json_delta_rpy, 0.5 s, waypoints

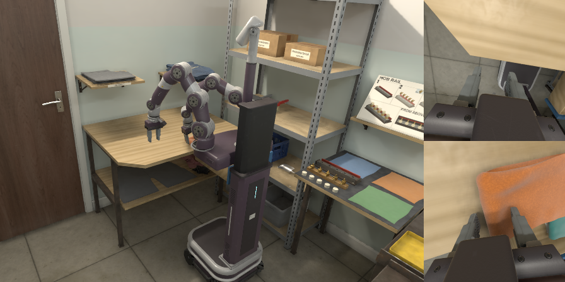R 407 18 843, 5 -26 -97, 1 -97 26, 55. L 353 332 949, 4 0 -100, 0 -100 0, 45. Base. Camera -1127 1117 1744, 69 -58 -43, -62 -78 6

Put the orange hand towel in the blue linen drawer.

{"right": {"position": {"x": 0.3, "y": -0.8, "z": -22.9}, "rotation": {"roll": -1.1, "pitch": -0.4, "yaw": -0.1}, "grip": 0.49}, "left": {"position": {"x": -0.2, "y": 0.1, "z": 0.0}, "rotation": {"roll": 0.1, "pitch": 0.0, "yaw": 0.0}}, "base": {"forward": 0.1, "left": 0.0, "turn_left": 0.0}}
